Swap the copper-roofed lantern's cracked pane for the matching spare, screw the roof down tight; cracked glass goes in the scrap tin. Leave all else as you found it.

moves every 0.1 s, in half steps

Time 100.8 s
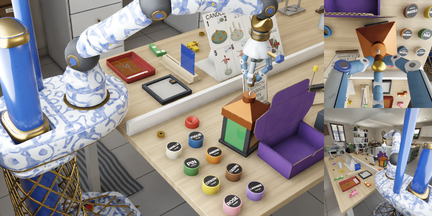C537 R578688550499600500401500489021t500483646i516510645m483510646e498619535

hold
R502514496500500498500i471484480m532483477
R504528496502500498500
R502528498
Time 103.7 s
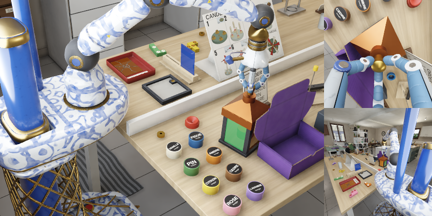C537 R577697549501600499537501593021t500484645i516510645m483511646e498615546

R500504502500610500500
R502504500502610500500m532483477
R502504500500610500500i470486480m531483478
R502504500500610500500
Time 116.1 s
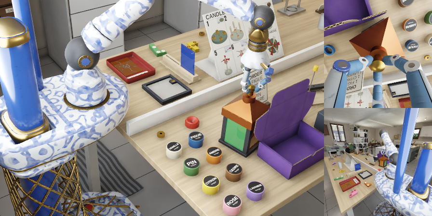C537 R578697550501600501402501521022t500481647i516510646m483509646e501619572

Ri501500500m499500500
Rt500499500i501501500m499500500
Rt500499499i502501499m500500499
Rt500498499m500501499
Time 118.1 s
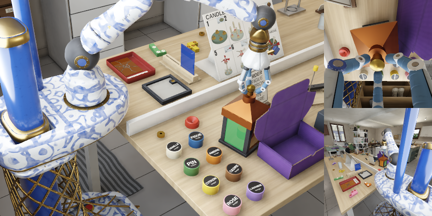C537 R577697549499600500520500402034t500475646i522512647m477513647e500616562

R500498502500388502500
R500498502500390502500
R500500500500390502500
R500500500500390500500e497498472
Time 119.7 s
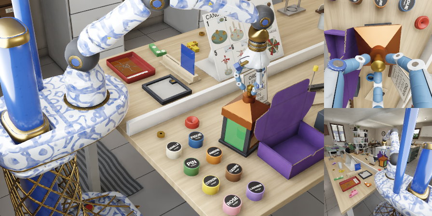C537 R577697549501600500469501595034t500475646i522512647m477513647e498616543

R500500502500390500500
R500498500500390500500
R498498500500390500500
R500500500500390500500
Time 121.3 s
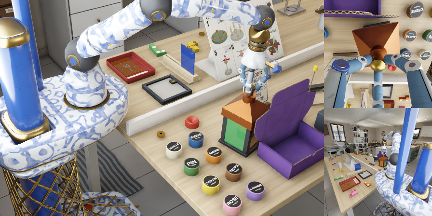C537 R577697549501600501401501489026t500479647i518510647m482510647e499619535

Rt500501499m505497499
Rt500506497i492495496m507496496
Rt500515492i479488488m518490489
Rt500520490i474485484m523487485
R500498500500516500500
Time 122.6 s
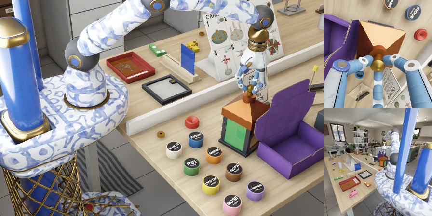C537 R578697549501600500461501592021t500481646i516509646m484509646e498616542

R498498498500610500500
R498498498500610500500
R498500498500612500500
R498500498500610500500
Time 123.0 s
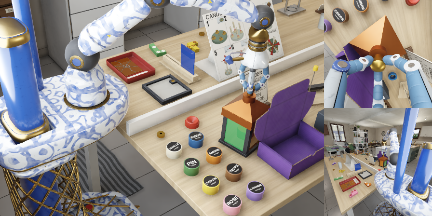C537 R578697550501600499540501591021t500482646i516510646m484510646e498615547

R498498498500610500500
R498498498500612500500
R498500498500612500500
R498500498500612500500
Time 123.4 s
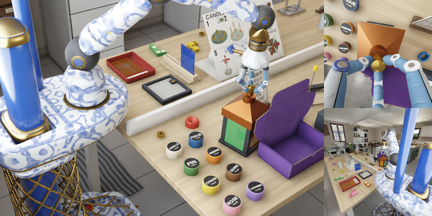C537 R578697550500600499594501533021t500482646i516510646m484510646e499615552

R498500498500610500500
R498500498500610500500
R498500498500610500500
R498500498500610500500
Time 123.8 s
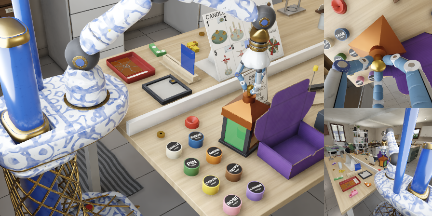C537 R578697550499600500589501454021t500482646i517509646m485510646e500616557

R498500498500610500500e503502512
R498500498500610500500
R498500496500612500500
R498500496500612500500
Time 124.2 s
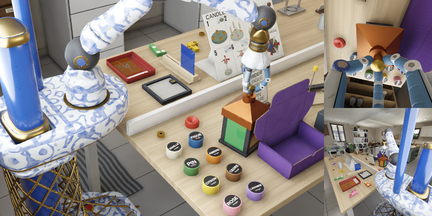C537 R578698550499600501528501404021t500481646i517509646m485510646e500616560

R498500496500610500500
R498500496500610500500
R498500496498610500500
R498500496498610500500
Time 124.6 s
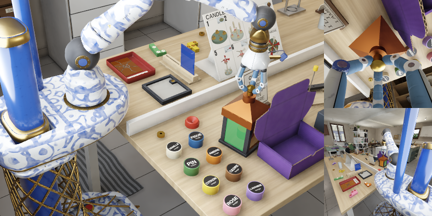C537 R578698550499600501450501413021t500481646i517509646m485509646e500617565

R498500496500612500500
R498500496500612500500
R498500496498610500500
R498500496498600500500
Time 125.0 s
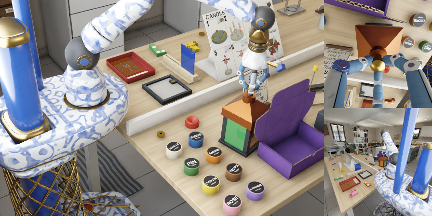C537 R578698550500600501403501477021t500481646i516509646m484509646e501618570

R498500496500584500500
R499500494500558500500
R499498494498528500500
hold
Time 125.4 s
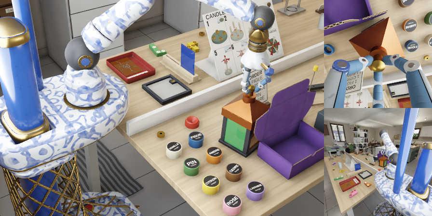C537 R578698550501600501402501521021t500481646i516509646m484509646e501619572

hold
R499500494500498500500t500519490i475486484m524485484
Rt500507497i491495496m509495496
Rt500499500i501500500m500501500
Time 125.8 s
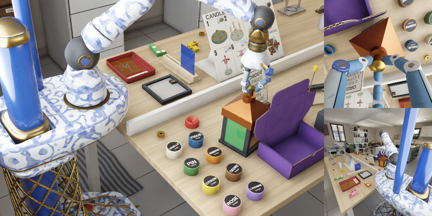C537 R578698550501600501402501521022t500481646i516509646m483509646e501619572

R498500496t500499500i501500500m500501500
Rt500499500i502501500m500501500
Rt500498500i502501500m500501500
Rt500496500i504502500m499501499
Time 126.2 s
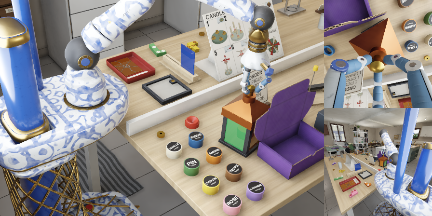C537 R577698549501600501402501521028t500478646i518511647m480511647e501619572

Rm499501499
Rt500499500i502501500
Rm500501499
R500498500500496500500
R500498500500472500500
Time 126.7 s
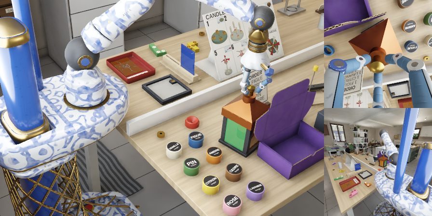C537 R577698549501600501402501520032t500476646i521512647m479512646e501619572

R500500500500444500500m500500501
R500500500500418500500i501501500m499500501
R500500500500400500500t500499500
R500500500500390502500
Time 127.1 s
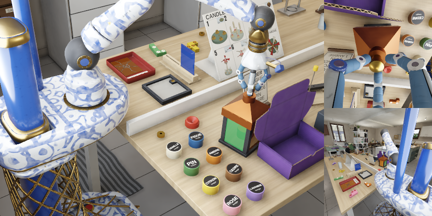C537 R577698549500600501406501465033t500476646i521512647m479513647e500618569

R500500500500390502500
R500498500500390500500t500499500
R500498502500390500500
R500500500500390500500
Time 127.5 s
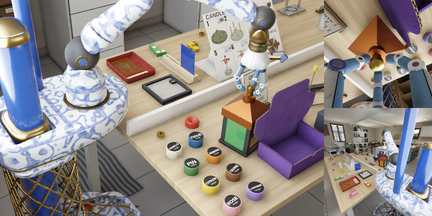C537 R577698549499600501461500408034t500475646i522513647m479512647e500617564

R500500500500390500500
R500500500500390502500
R500498500500390502500
R500500500500390502500
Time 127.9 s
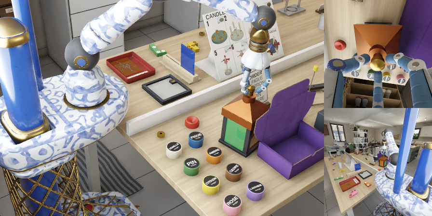C537 R577698549499600500540500408034t500474646i522513647m479512647e500616560

R500500500502390500500
R500500502502390500500
R500500500500388500500
R500500500500390500500
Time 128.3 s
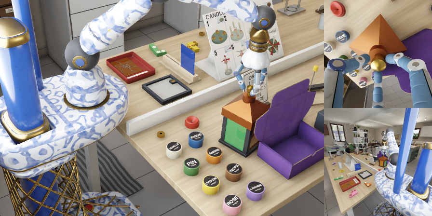C537 R577698549499600499594501467034t500474646i522513647m479512647e499615556

R500500500500390502500
R500498500500390500500e496500474
R500500500500390500500
R498498500500392500500
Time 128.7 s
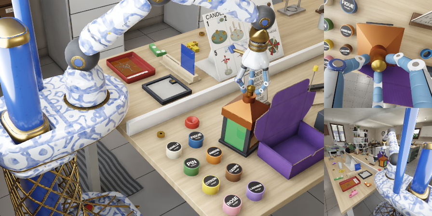C537 R577698549500600499589501545034t500474646i522513647m479512647e499615551

R500500502500390500500
R500500500500390500500
R500500500498390500500
R500498500500390500500
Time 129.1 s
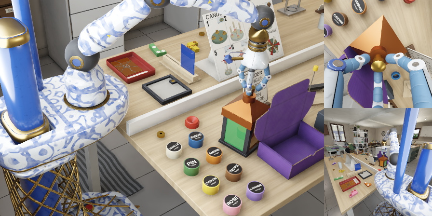C537 R577697549501600499528501596034t500474646i522513647m479512647e498615546

R500498502500390500500
R500500500500390500500
R500500500500390500500
R500500500500390500500
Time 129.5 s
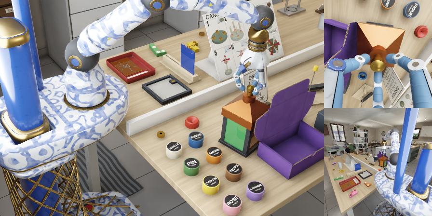C537 R577697549501600500450501587034t500474646i522513647m479512647e498617541

R500500500500390500500
R498500500500390500500
R500498500500392500500
R500498500500406500500e502510474
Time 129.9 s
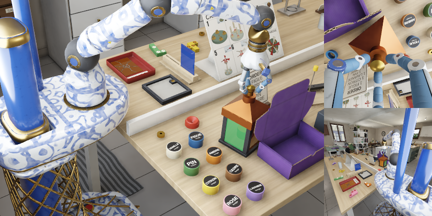C537 R577697549501600501403500524034t500474646i522513647m479512647e498618537

R500500500500428500500
R500500500500460498500
R500500500500486498500
R500500500500498500500
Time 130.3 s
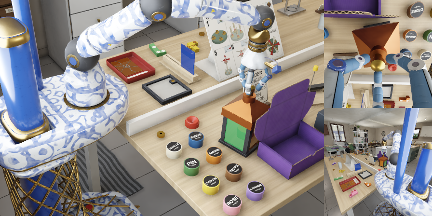C537 R577697549501600501401501489034t500474646i522513647m479512647e499619534

R500500500
hold
Rt500502500i498498500m502499500
Rt500504500i496497500m504498500
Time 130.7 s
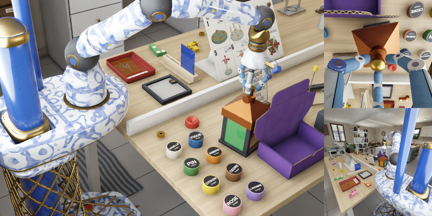C537 R577697549501600501401501490032t500476646i521512647m479512647e499619534

Rt500504500i496497500
Rt500504500i495498500m504497500
Rt500504500i495498500m504497500
Rt500499500i499500500m502499500
Rt500509496i487493493m512493494
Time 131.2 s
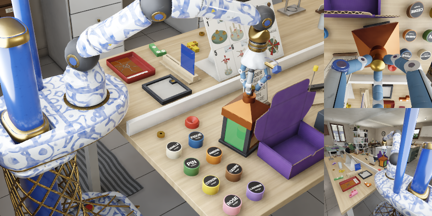C537 R577697549501600501401501490025t500478647i518510647m483510647e499619534

Rt500519490i476486484m524487484
R500500500500504500500t500526485i468481476m531482476
R500498500500528500500t500520490i475485483m525486483
R500498500500556500500t500517492i478487486m522487486
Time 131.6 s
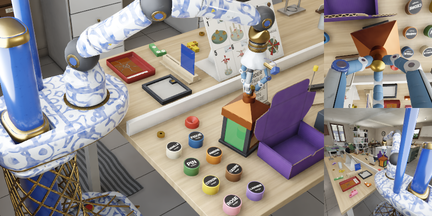C537 R577698549501600501400501504021t500481645i516509646m484510646e499619534

R500498500500584500500i477488486
R500498500500602500500t500518491i476487485m523486485
R500500500500610500500t500521489i473485482m526484482
R498500500500612500500t500523487i470484478m528483479
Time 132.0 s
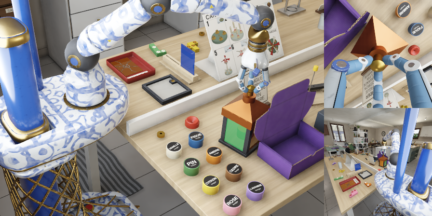C537 R577698550501600500429501570021t500481646i516509646m484509646e498617539

R498500500500614500500t500524486i469483477m530482477
R498500498500614500500m530482478
R498500498500612500500t500524487i470483478
R498500498500612500500
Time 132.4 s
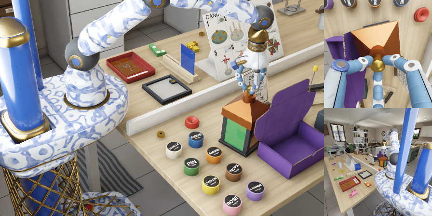C537 R578698550501600499504501600021t500481645i516509646m484510646e498615544

R498500498500614500500
R498500498500612500500
R498500498500612500500
R498500498500612500500e505504515
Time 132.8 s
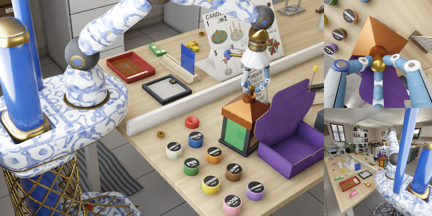C537 R578698550501600499576500565021t500481645i516509646m484510646e499615550

R498500498500612500500
R498502498500612500500
R498502498500614500500
R498502498500612500500
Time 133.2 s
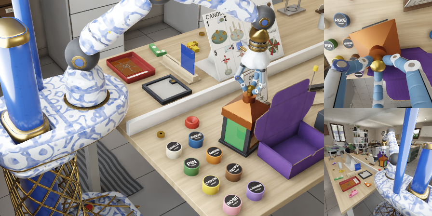C537 R578698550500600499599500487021t500481645i516509646m485510646e499616553

R498502498500612500500
R498502498500612500500
R498502496500612500500
R498502496500612500500
